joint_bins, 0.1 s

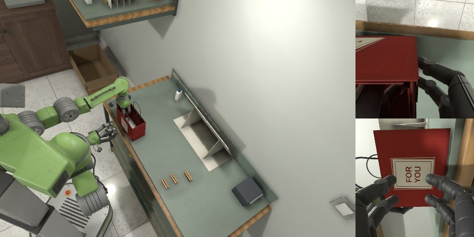R joints -53 -54 83 46 -57 -107 -40, 442 -139 890, 81 -58 0, 0 0 -100, 43, tips 18 -35 147, 18 24 147, -18 24 147, -18 -35 147. L joints -33 48 29 22 43 -123 -49, 589 -133 890, 0 0 -100, 57 82 0, 0, tips 19 6 145, 18 -7 146, -18 -6 145, -18 7 146. Torso joints 653. Base. Camera -185 -572 2108, 58 7 -81, 33 -93 15

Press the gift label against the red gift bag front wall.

126 129 128 128 130 126 129 87 128 128 128 128 128 128 128 128 128 128 128 128 128 128 128 128 128 128 128 0 128 128 128 128 128 128 128 128 128 128 128 128 128 128 128 128
